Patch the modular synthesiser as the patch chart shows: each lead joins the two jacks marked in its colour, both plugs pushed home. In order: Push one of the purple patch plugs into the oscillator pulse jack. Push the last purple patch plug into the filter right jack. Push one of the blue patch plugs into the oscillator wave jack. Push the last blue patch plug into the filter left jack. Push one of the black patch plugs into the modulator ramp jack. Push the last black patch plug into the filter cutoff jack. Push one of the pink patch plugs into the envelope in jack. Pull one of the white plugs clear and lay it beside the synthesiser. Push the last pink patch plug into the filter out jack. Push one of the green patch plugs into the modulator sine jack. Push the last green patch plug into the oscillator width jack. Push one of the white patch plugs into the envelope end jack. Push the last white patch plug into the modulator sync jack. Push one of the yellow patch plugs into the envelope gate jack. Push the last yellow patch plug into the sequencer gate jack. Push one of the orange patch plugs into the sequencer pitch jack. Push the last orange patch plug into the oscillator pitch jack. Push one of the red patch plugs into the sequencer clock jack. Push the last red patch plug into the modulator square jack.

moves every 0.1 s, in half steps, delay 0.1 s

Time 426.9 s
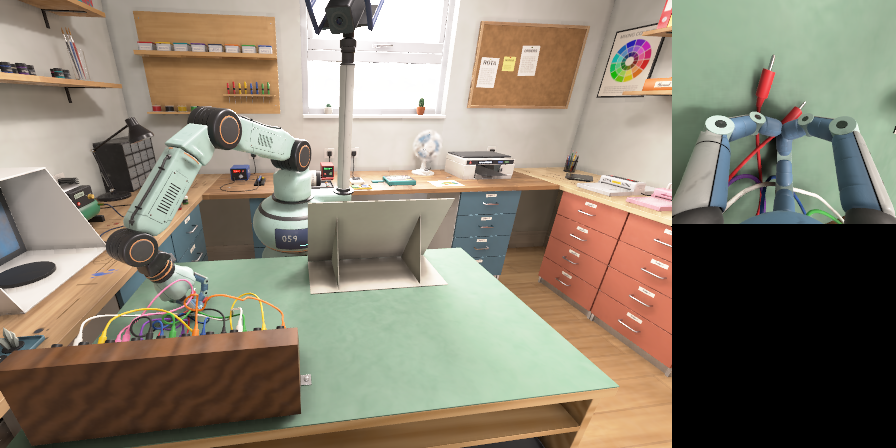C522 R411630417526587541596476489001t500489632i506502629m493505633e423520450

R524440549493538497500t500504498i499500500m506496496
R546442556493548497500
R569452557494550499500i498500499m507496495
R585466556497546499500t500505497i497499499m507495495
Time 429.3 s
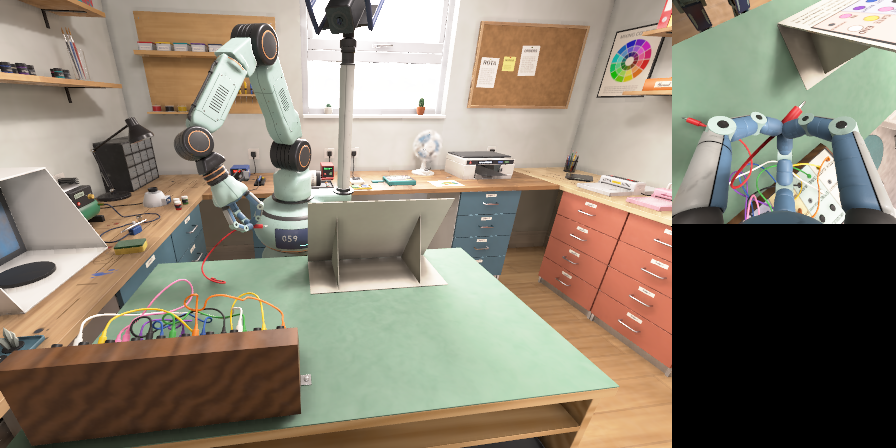C522 R444580439544589511558481421001t500490633i506503630m493505634e444467488

R501396487499536503500t500506496
R506398484499536503500
R511404480498532501500
R516410477500530500500
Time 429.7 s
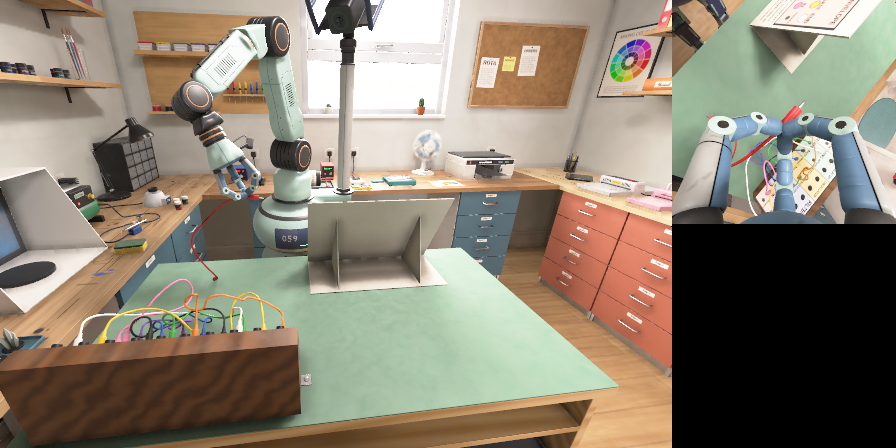C522 R445558435543591498534482408001t500490633i506503630m493505634e450460503

R519428475499528498500
R523446470499526498500
R525468466499528503500t500505496i497499498
R528486463502534506500t500504497i498499499m507495495
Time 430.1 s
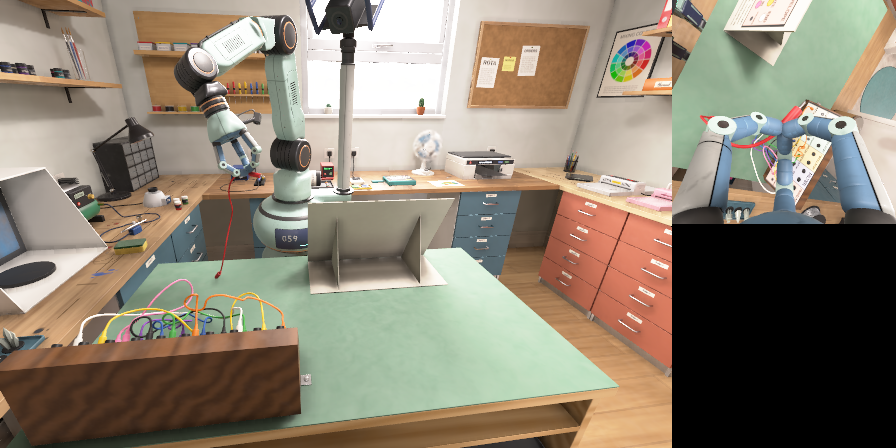C522 R449544429541591489514482403001t500490633i506503630m493505634e455458511

R533496460505548514500
R538506457508562519500
R541526454501566516500t500505497i497499499
R539546451496570512500t500506496i496499498m508494494
